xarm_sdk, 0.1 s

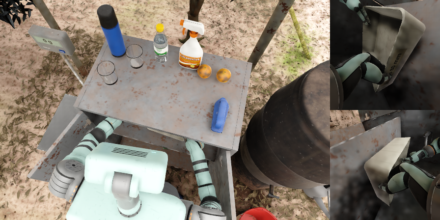R 534 -102 573, 58 -24 -78, 20 97 -15, 0, tips 13 33 104, 19 43 106, 3 43 105. L 628 131 565, 44 16 -89, -1 99 17, 0, tips 13 -33 104, 17 -43 105, 5 -43 105. Camera 117 -114 1827, 37 13 -92, 28 -96 -2
right.set_servo_cartesian([533.5, -101.9, 572.7, -169.1, 37.6, 175.1])
right.set_gripper_position(0)
right.move_thumb(13.4, 33.1, 103.8)
right.move_index(18.5, 43.3, 105.8)
right.move_middle(3.4, 43.3, 104.8)
left.set_servo_cartesian([628.4, 130.7, 565.2, 169.3, 25.6, 176.0])
left.set_gripper_position(0)
left.move_thumb(13.3, -32.7, 103.6)
left.move_index(17.4, -42.8, 105.5)
left.move_middle(4.8, -43.2, 104.9)

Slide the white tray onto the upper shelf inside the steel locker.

right.set_servo_cartesian([556.7, -80.6, 557.4, -168.8, 41.7, 176.0])
right.move_thumb(15.6, 62.2, 87.8)
right.move_index(15.5, 21.9, 94.7)
right.move_middle(3.9, 36.4, 101.4)
left.set_servo_cartesian([652.4, 154.5, 554.9, 168.4, 29.7, 176.2])
left.move_thumb(17.1, -62.0, 86.9)
left.move_index(15.7, -20.0, 92.5)
left.move_middle(4.4, -36.2, 101.6)
